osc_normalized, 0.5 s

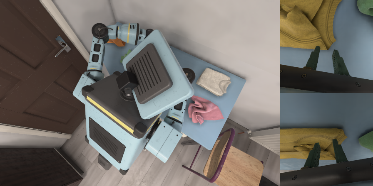R 414 125 878, 37 -5 -93, -17 98 -12, 31. L 551 159 879, 1 -5 -100, 19 98 -5, 31. Base. Camera 7 -230 1746, 25 30 -92, 58 -81 -10

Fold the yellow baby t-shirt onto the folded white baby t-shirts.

[0.002, 0.144, -0.115, 0.098, -0.075, -0.242, 0.43, 0.017, -0.085, -0.102, -0.005, 0.022, 0.269, 0.43, 0.000, 0.000, 0.000]
